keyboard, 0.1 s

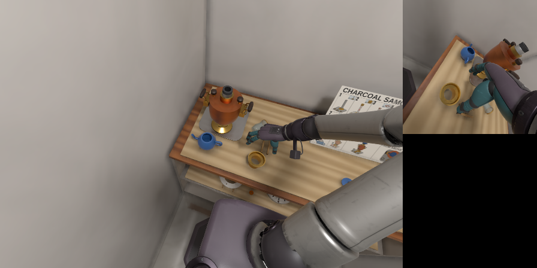R 251 693 354, 0 100 0, -89 0 45, 96, tips 15 -9 124, 24 103 125, 6 103 126, -10 40 66, -21 39 59. Base. Camera 858, 0 86 51, 100 0 0

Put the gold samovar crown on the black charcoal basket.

> d1 f14 s2 x1
